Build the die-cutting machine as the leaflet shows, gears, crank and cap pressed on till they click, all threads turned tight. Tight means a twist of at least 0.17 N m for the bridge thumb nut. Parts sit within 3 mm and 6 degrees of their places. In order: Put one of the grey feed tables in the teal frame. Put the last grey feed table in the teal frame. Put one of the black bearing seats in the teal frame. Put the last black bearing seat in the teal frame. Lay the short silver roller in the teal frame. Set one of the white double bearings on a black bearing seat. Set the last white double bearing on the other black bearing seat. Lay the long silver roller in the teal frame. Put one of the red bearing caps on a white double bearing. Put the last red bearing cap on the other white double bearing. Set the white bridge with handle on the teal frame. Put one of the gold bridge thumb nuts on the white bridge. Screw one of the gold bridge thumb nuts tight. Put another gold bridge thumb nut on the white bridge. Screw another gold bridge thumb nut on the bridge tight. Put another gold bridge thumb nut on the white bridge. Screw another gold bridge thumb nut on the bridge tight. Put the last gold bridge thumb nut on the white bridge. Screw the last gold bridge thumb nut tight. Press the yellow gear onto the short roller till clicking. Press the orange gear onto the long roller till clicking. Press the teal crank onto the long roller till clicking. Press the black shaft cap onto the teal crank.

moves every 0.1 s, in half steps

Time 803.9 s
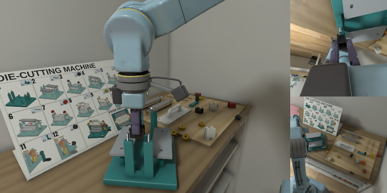C519 R493548329499600500512500599018e569467333

R501510499
R500512500
R501510501
R501508501
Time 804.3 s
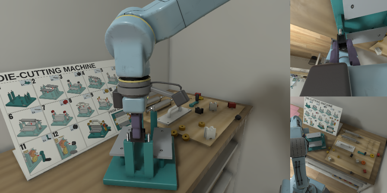C519 R493550329499600500512500599018e569467333

R500506500
R499506499
R501506499
R500508500
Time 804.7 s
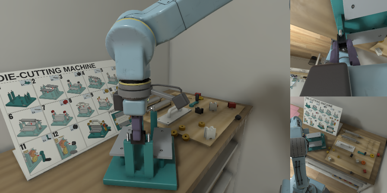C519 R493551329499600500512500599018e568468334

R500510500
R500510500
R500510500
R500510500
